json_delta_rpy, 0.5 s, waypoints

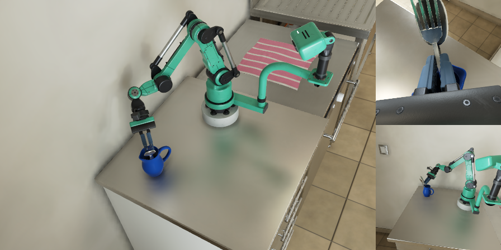R 356 -59 1043, 51 55 -66, 73 -68 0, 6. Camera 856 490 1885, -55 -42 -72, -52 85 -10

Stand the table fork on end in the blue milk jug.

{"arm": {"position": {"x": 0.2, "y": 0.1, "z": -6.1}, "rotation": {"roll": -0.4, "pitch": 0.3, "yaw": 0.0}, "grip": 0.40}}
